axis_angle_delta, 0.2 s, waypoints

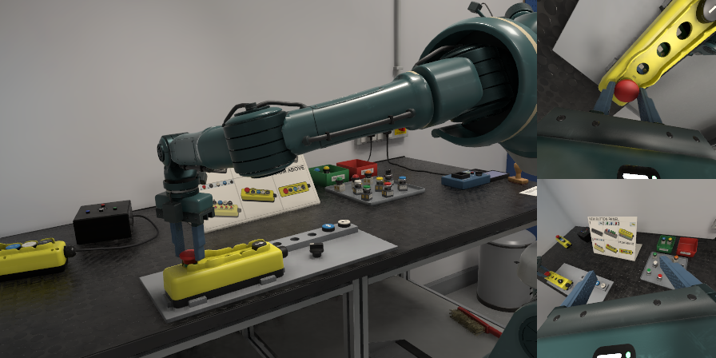R 428 -274 435, 82 35 -44, 39 -92 -1, 110. L 487 481 105, 0 0 -100, -92 -39 0, 40. Base. Camera -307 857 459, 78 -58 -24, -60 -79 -7

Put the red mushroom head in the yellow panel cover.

right position: 0.0 0.0 0.0
left position: -0.1 0.1 -0.3; rotation: 0.01 -0.01 -1.00 27.5; gripper: 3.0
base: 0.0 0.0 0.0
